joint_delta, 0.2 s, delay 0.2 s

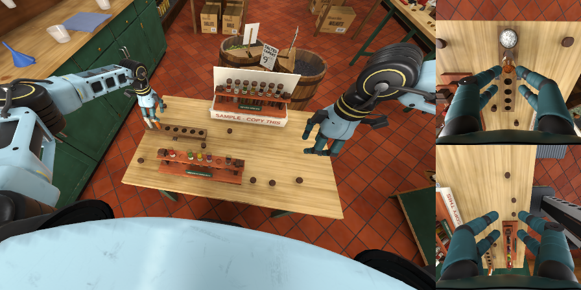R joints 119 63 -113 126 -78 85 61, 384 -221 311, 0 0 -100, -100 2 0, 30, tips 19 -23 131, 19 23 131, -19 23 131, -19 -23 131. L joints 81 49 -100 64 -88 71 15, 559 374 137, 0 0 -100, 100 0 0, 20, tips 19 18 132, 19 -18 132, -19 -26 131, -19 26 131. Torso joints 803. Base. Head 9 59. Camera 121 11 686, 50 8 -86, 16 -99 0

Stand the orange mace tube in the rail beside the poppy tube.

R501501500500500501500499t500500500i500500500m500499499r500500499 L608549499639505599586485t500493498i500510497m500500500r500500500 B500500500 E501500
